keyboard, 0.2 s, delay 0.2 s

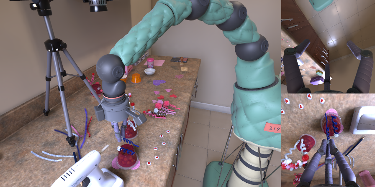R -84 397 421, 0 100 0, -6 0 -100, 10. L 407 191 251, 0 100 0, 93 0 -38, 102. Camera 482, -2 48 87, 100 4 0

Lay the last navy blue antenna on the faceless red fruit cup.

R> x1
